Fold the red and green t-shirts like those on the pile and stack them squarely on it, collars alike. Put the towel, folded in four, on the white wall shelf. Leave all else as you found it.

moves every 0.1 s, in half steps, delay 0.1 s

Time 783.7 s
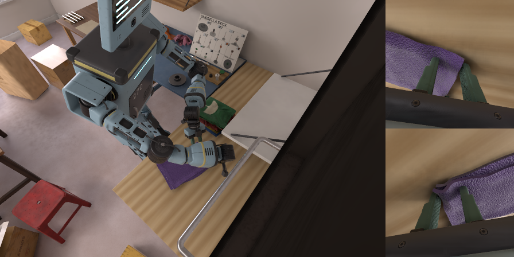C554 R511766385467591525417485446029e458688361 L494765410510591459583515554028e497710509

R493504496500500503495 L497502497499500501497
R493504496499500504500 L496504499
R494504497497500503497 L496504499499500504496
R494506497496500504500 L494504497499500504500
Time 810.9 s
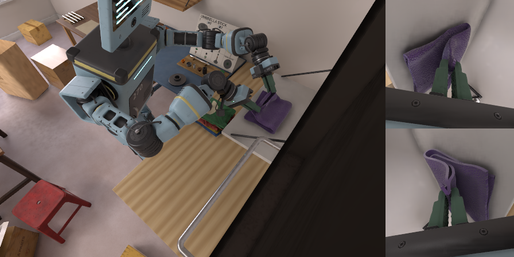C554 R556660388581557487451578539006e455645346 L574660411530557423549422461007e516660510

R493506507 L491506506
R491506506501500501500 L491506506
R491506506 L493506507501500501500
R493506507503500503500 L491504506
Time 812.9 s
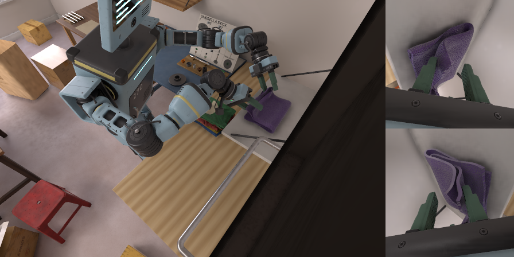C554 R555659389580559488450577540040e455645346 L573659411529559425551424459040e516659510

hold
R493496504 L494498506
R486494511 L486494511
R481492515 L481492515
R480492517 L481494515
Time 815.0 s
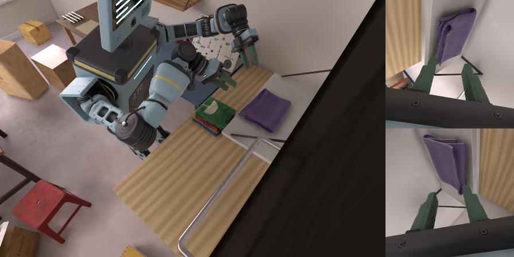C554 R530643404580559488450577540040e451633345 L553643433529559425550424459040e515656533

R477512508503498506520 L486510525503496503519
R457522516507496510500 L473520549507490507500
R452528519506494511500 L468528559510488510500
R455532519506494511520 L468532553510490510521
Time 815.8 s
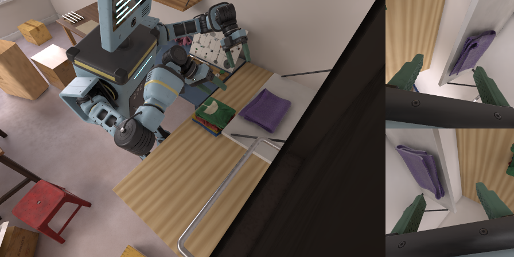C554 R517653408572570496438566542080e449637342 L544653449530569435563434459080e511658547

R470550510508494514500 L471550536511492514500
R473556507507494516500 L471556534511492514500
R476562504507494516500 L474560531510490513500
R480558503507494516500 L477558525510492513500
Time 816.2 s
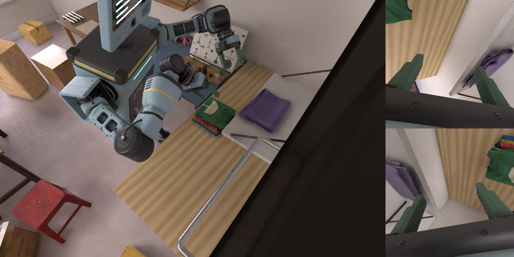C554 R510664410564577503429556542080e448643339 L538664457527577442571444458080e508661554

R487536501e493510493 L486536514507496507500
Re497500497 L494512506503498503500
hold
hold
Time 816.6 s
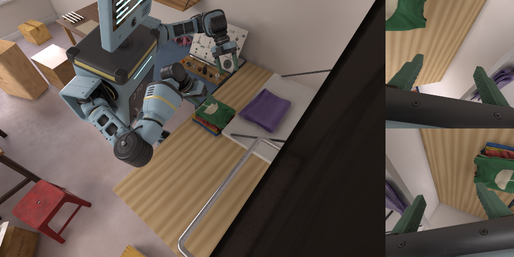C554 R507672410558581507424550542080e446646337 L535672461525581447576450459080e506663557

hold
hold
hold
hold
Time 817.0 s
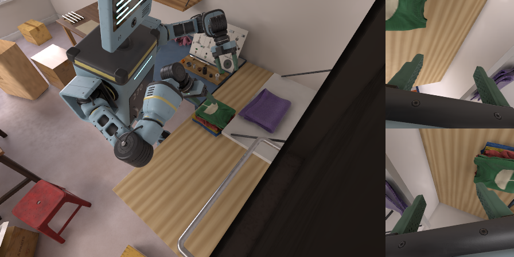C554 R507672410558581507424550542080e446647337 L535672461525581447576450459080e506663557

hold
hold
hold
hold
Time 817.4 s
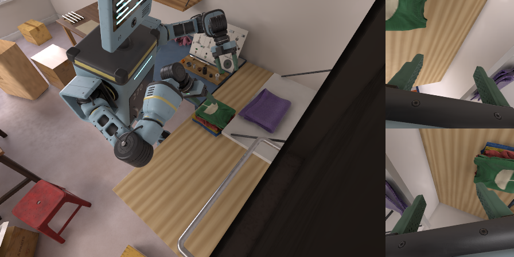C554 R507672410558581507424550542080e446647337 L535672461525581447576450459080e506663557

hold
hold
hold
hold
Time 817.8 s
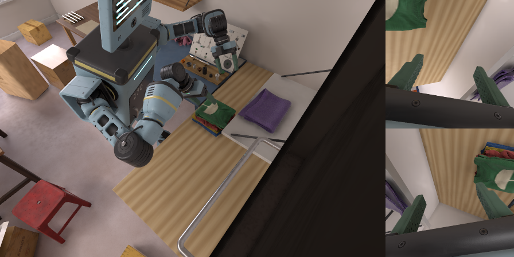C554 R507672410558581507424550542080e446647337 L535672461525581447576450459080e506663557

done
